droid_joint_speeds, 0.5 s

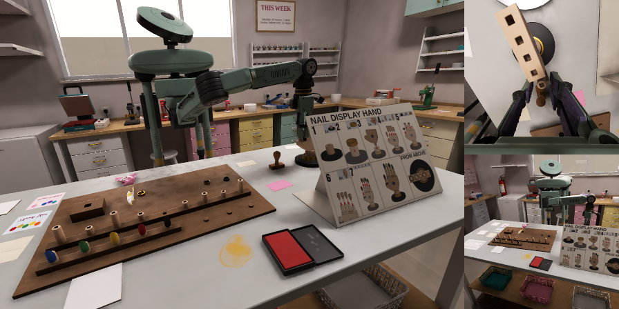R joints -6 112 -85 87 -69 96 17, 562 426 148, 1 0 -100, 98 -22 1, 30. Torso joints 610. Base. Camera 1282 -126 378, -89 31 -34, 34 94 -6

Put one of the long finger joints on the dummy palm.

[0.35, 0.08, 0.21, 0.18, 0.12, 0.12, -0.16, 0.75, 0.000, 0.000, 0.000, 0.000]
